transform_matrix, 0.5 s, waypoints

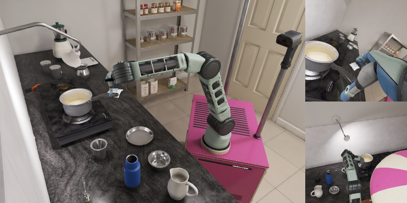R 533 -680 307, -14 -31 -94, -82 -50 28, 81, tips 13 -10 103, 18 89 104, 3 90 105, -11 90 102, -24 88 86. Camera 1403 -271 859, -81 -17 -56, -23 97 3
matrix: 0.556 -0.820 -0.138 0.533 -0.811 -0.499 -0.305 -0.680 0.181 0.281 -0.942 0.307; gripper: 0.081; thumb: 0.013 -0.010 0.103; index: 0.018 0.089 0.104; middle: 0.003 0.090 0.105; ring: -0.011 0.090 0.102; little: -0.024 0.088 0.086

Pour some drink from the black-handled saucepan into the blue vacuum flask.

matrix: 0.513 -0.839 -0.181 0.528 -0.839 -0.446 -0.313 -0.689 0.182 0.312 -0.932 0.303
